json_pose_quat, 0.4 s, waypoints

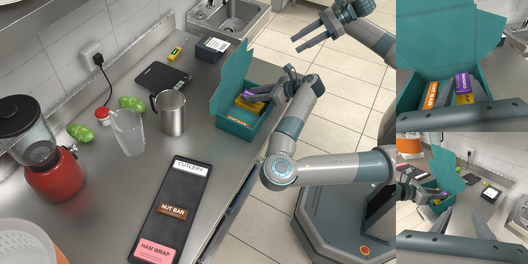R 545 -117 206, 70 41 -59, 51 -86 0, 59. L 648 95 73, 82 -9 -57, -12 -99 -1, 44. Base. Camera 459 981 968, 27 -55 -79, -91 -42 -1
{"right": {"position": [0.545, -0.117, 0.206], "rotation": [0.119, -0.860, -0.235, -0.438], "gripper": 0.059}, "left": {"position": [0.648, 0.095, 0.073], "rotation": [0.024, 0.885, -0.053, 0.462], "gripper": 0.044}, "base": [0.000, 0.000, 0.000]}

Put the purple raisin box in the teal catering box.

{"right": {"rotation": [0.120, -0.859, -0.236, -0.437]}, "left": {"position": [0.648, 0.095, 0.051], "rotation": [0.028, 0.885, -0.054, 0.462], "gripper": 0.051}}
